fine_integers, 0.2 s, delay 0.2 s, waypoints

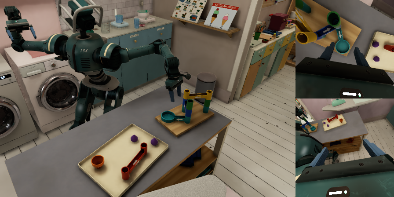R 266 -245 473, 41 73 -55, 89 -46 5, 110. L 107 666 204, 6 21 -98, 96 -28 0, 61. Base. Camera 1092 899 889, -76 -32 -57, -39 92 1
26565,-24549,47334,-20600,-12879,-11421,11000,10687,66593,20361,-24004,-17982,-2542,6146,0,0,0

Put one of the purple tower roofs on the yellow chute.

26571,-24569,47354,-20596,-12878,-11420,11000,16795,61935,17580,-25797,-14372,-4271,6146,-2,-8,0
